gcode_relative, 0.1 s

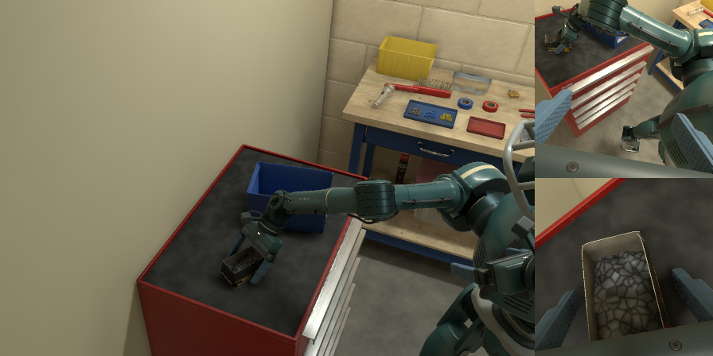R 592 -396 26, 63 17 -76, 26 -97 -1, 103. L 291 69 418, -4 -78 -62, -100 5 -1, 110. Camera 913 518 1153, -30 -71 -64, -93 37 2

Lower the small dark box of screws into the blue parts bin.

T1 G91 G1 X0.0 Y-0.1 Z-0.4 A0.0 B0.0 C0.6 S62.7
